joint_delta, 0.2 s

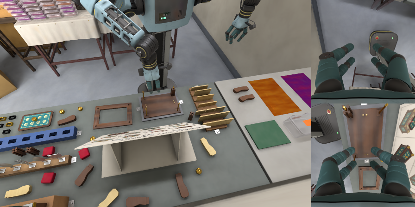R joints -43 136 32 106 122 -58 50, 470 -239 154, 3 11 -99, 97 -24 0, 33, tips 19 -25 131, 19 24 131, -19 24 131, -19 -24 131. L joints 109 97 -99 138 -85 98 -49, 311 340 180, 0 0 -100, 0 -100 0, 39, tips 19 28 131, 19 -28 131, -19 -28 131, -19 28 131. Torso joints 675. Base. Camera 912 -401 691, -53 20 -82, 37 93 -1

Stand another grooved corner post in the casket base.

R501500500501500500500501t500500499i500501500m500500500r500500500 L500501500501500500500499t500500500i500500500m500500500r500500499 B521452482
